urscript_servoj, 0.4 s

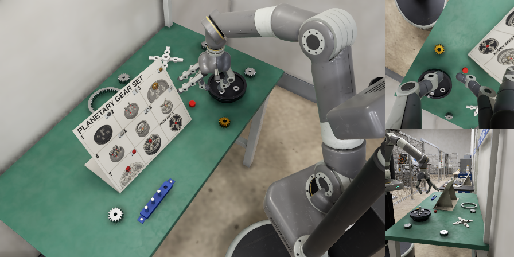R joints 0 28 16 96 -27 67 -65, 608 115 187, 0 -1 -100, 41 91 -1, 29, tips 0 -27 175, 30 124 158, 0 25 178, -30 124 158. Torso joints 796. Base. Camera -195 558 1199, 53 -23 -82, -41 -91 -1
servoj([0.0022, 0.4872, 0.2752, 1.6838, -0.4791, 1.1673, -1.1321])
rq_move(207)
set_thumb([0.000, -0.027, 0.175])
set_index([0.030, 0.124, 0.158])
set_middle([0.000, 0.025, 0.178])
set_ring([-0.030, 0.124, 0.158])
set_torso([0.796])
set_base([0.000, 0.000, 0.0000])

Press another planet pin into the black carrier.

servoj([-0.1256, 0.4354, 0.3137, 1.8180, -0.4559, 1.0800, -0.9310])
rq_move(205)
set_index([0.030, 0.125, 0.157])
set_ring([-0.030, 0.125, 0.157])
